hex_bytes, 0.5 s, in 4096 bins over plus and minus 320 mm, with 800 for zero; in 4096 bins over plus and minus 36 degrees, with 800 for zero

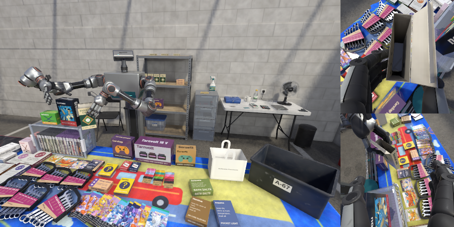R -757 285 1076, 73 66 -20, -34 8 -94, 126, tips 0 -75 145, 23 74 147, 0 74 147, -23 74 147. L -565 402 1082, -58 77 -29, -44 0 90, 23, tips 0 21 145, 23 -19 146, 0 -19 146, -23 -20 146. Base. Camera 1525, 0 35 94, 100 -1 0

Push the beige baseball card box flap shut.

8008008008008008000008008008008008008008008008008008008008008008007F88137F6EF98008008008008008008008008008008008008008BA800
